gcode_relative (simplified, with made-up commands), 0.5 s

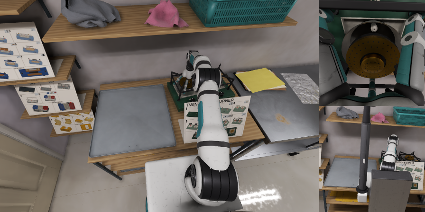R 777 -155 119, 1 0 -100, 69 72 0, 158, tips 0 -110 129, 107 -36 134, 60 80 143, -56 79 145, -98 -32 142. Base. Camera 19 175 896, 58 -8 -81, -14 -99 0

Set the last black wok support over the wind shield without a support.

G91 G1 X-3.7 Y2.9 Z-2.7 A-0.5 B-0.5 C-0.4 S158.1
M100 (middle) -1.0 0.8 0.0
M100 (ring) -0.7 -1.0 -0.2
